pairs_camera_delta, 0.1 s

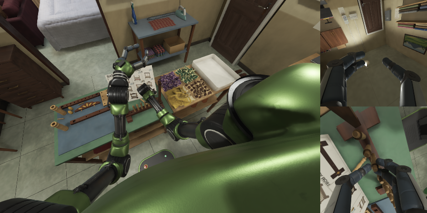R -110 -53 959, 3 54 84, 8 84 -54, 6, tips 0 -13 144, 12 13 147, -12 6 146. L -88 -262 498, 64 -75 15, -76 -64 5, 39, tips 0 29 145, 12 -28 146, -12 -27 146. Base. Head -26 61. Camera 942, 0 -48 -88

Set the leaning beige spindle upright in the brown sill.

R: position x=+0 y=-7 z=-10 grip=+5 thumb thumb_x=+0 thumb_y=-3 thumb_z=+0 index index_x=+0 index_y=+3 index_z=+0 middle middle_x=+0 middle_y=+4 middle_z=+0 | L: position x=+0 y=+0 z=+0 grip=+1 thumb thumb_x=+0 thumb_y=+0 thumb_z=+0 index index_x=+0 index_y=+0 index_z=+0 middle middle_x=+0 middle_y=+0 middle_z=+0 | head pan=+0.1 tilt=+0.0
